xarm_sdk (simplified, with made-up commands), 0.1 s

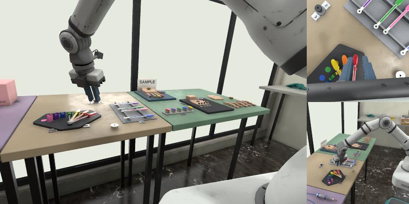R 625 323 883, 33 -18 -93, -50 -87 -1, 20. Camera -17 266 1060, 92 -27 -28, -26 -96 7
arm.set_servo_cartesian([624.8, 322.8, 883.0, -179.5, -21.9, -30.3])
arm.set_gripper_position(151)

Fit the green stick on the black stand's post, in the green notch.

arm.set_servo_cartesian([647.0, 271.7, 882.7, -179.5, -21.9, -47.8])
